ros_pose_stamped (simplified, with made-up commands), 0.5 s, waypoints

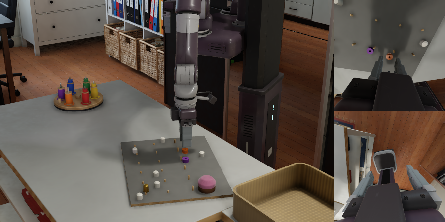R 326 -123 217, 0 0 -100, 0 -100 0, 94. L -109 570 52, 0 0 -100, 63 -78 0, 34. Base. Camera -808 1871 789, 47 -79 -39, -86 -50 -1
right_pose: {position: {x: 0.3263, y: -0.1228, z: 0.2175}, orientation: {x: 1.000, y: 0.000, z: 0.000, w: 0.001}}
right_gripper: {position: 0.0940}
left_pose: {position: {x: -0.1094, y: 0.5705, z: 0.0523}, orientation: {x: 0.943, y: 0.334, z: 0.000, w: 0.000}}
left_gripper: {position: 0.0343}
base: {forward: 0.0000, left: 0.0000, turn_left: 0.000}

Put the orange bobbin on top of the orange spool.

right_pose: {position: {x: 0.3264, y: -0.1230, z: 0.2174}, orientation: {x: 1.000, y: 0.000, z: 0.000, w: 0.000}}
left_pose: {position: {x: -0.1070, y: 0.5709, z: 0.0243}, orientation: {x: 0.943, y: 0.334, z: 0.000, w: 0.000}}
base: {forward: 0.0001, left: 0.0001, turn_left: 0.000}
